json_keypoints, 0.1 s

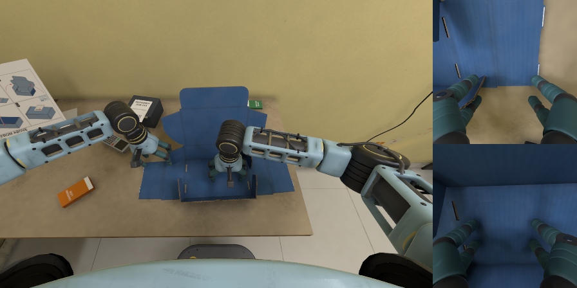R 388 -36 16, 0 0 -100, -3 100 0, 78, tips 18 -47 131, 19 47 131, -19 48 131, -19 -49 131. L 438 212 38, 1 -14 -99, 2 99 -14, 78, tips 19 47 131, 19 -47 131, -19 -46 131, -19 47 131. Base. Head 0 56. Camera 122 2 600, 56 0 -83, 0 -100 0
{"right": {"points": [387.8, -35.7, 136.3, 389.1, -84.7, 16.4, 386.3, 13.1, 16.3], "thumb": [18.4, -47.0, 131.0], "index": [18.6, 47.1, 130.9], "middle": [-18.6, 47.6, 130.8], "ring": [-18.6, -48.9, 131.0]}, "left": {"points": [437.3, 228.8, 156.6, 438.9, 260.7, 30.9, 437.3, 163.6, 44.5], "thumb": [18.6, 46.8, 130.9], "index": [18.6, -47.4, 131.0], "middle": [-18.6, -46.2, 130.9], "ring": [-18.6, 46.8, 130.9]}, "base": [0.0, 0.0, 0.000], "head": [-0.002, 0.976]}

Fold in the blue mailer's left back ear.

{"right": {"points": [386.6, -37.0, 126.4, 388.1, -86.8, 6.3, 385.2, 12.8, 6.4], "thumb": [18.6, -48.7, 131.2], "index": [18.6, 47.2, 131.5], "middle": [-18.6, 46.0, 131.0], "ring": [-18.6, -46.6, 131.1]}, "left": {"points": [408.3, 191.9, 163.7, 407.4, 223.5, 38.0, 410.1, 126.7, 51.7], "index": [18.6, -47.1, 131.1], "middle": [-18.6, -47.1, 130.5], "ring": [-18.6, 47.0, 130.6]}, "base": [-0.1, 0.0, 0.000]}
